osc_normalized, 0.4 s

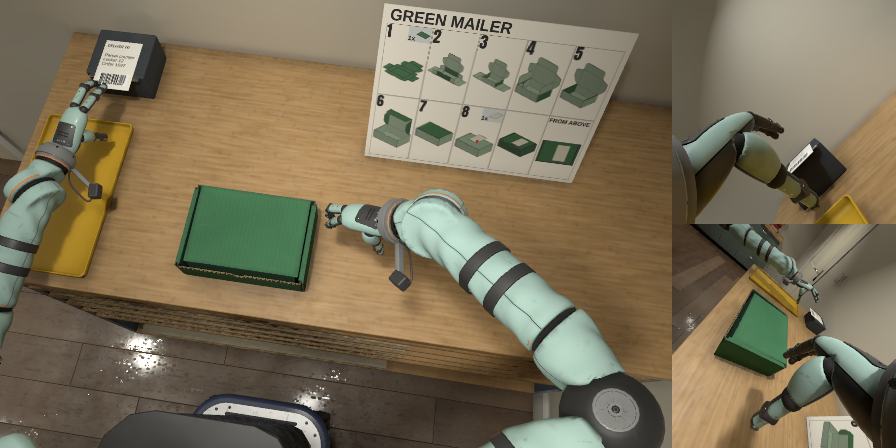R 490 -194 152, 1 4 -100, 38 92 4, 81, tips 13 -8 104, 18 87 105, 4 87 106. L 682 312 105, 75 -10 -65, -65 7 -76, 81, tips 13 11 103, 18 -89 104, 4 -90 105. Base. Camera 214 -200 950, 34 5 -94, 14 -99 0

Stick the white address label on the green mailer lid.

[0.003, -0.004, 0.001, 0.000, 0.000, 0.000, -1.00, 0.000, 0.000, 0.000, 0.000, 0.000, 0.000, 0.000, 0.000, 0.000, 0.090, 0.076, -0.068, -0.007, -0.059, 0.159, -1.00, 0.000, 0.000, 0.000, 0.000, 0.000, 0.000, 0.000, 0.000, 0.000, 0.000, 0.000, 0.000]
